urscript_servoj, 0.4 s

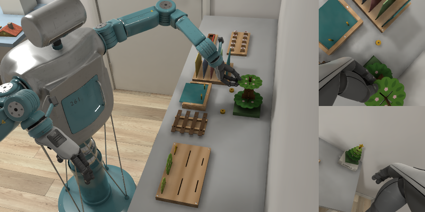R joints 104 63 -57 106 78 -98 38, 496 -334 391, 0 0 -100, 100 0 0, 96, tips 15 -12 123, 21 106 124, 4 106 125. L joints 110 71 -115 95 63 -59 -127, 578 519 168, 86 36 -36, 38 2 92, 0, tips 19 -52 120, 21 -63 128, 4 -62 125. Torso joints 287. Base. Camera 1097 -653 1133, -49 57 -66, 80 59 -8
servoj([1.8161, 1.1042, -0.9911, 1.8575, 1.3691, -1.7158, 0.6703]) # right
rq_move(0) # right
set_thumb([0.015, -0.012, 0.123]) # right
set_index([0.021, 0.106, 0.124]) # right
set_middle([0.004, 0.106, 0.125]) # right
servoj([1.9244, 1.2306, -2.0132, 1.6549, 1.0928, -1.0371, -2.2168]) # left
rq_move(255) # left
set_thumb([0.019, -0.052, 0.120]) # left
set_index([0.021, -0.063, 0.128]) # left
set_middle([0.004, -0.062, 0.125]) # left
set_torso([0.287])
set_base([0.000, 0.000, 0.0000])

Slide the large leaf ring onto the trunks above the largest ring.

servoj([1.9173, 1.2279, -2.0146, 1.6525, 1.0891, -1.0313, -2.2127]) # left
set_thumb([0.020, -0.060, 0.116]) # left
set_index([0.021, -0.056, 0.126]) # left
set_middle([0.004, -0.059, 0.124]) # left
set_base([0.000, 0.000, 0.0001])
